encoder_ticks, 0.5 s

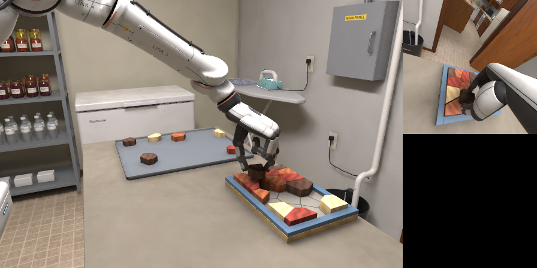R joints -9 42 80 -50 39 56, 815 60 932, 0 0 -100, 89 -46 -1, 23, tips 21 36 177, 22 97 178, 9 63 92, -15 60 82, -31 59 75. Torso joints 554. Base. Camera 388 -586 1283, 35 88 -32, 93 -38 -2
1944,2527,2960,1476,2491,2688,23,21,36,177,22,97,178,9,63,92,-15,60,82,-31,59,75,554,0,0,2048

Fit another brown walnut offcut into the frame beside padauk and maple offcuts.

2027,2586,2869,1446,2569,2716,8,22,43,176,22,90,177,9,63,93,-15,60,82,-30,59,75,554,0,0,2048
